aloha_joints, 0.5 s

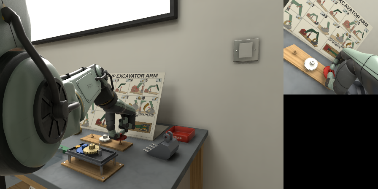R joints -42 8 91 -24 -65 37, 537 327 36, 7 0 -100, 99 15 7, 1, tips 23 40 128, 25 68 130, 8 54 76, -13 51 67. Torso joints 730. Base. Camera 117 -130 280, 76 64 -14, 64 -77 -3
[-0.730, 0.132, 1.581, -0.416, -1.127, 0.648, 0.01, 0.023, 0.040, 0.128, 0.025, 0.068, 0.130, 0.008, 0.054, 0.076, -0.013, 0.051, 0.067, 0.730, 0.000, 0.000, 0.000]

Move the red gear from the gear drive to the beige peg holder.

[-0.737, 0.121, 1.567, -0.442, -1.092, 0.671, 0.00, 0.023, 0.046, 0.126, 0.026, 0.061, 0.127, 0.008, 0.054, 0.076, -0.013, 0.051, 0.067, 0.730, 0.000, 0.000, 0.000]
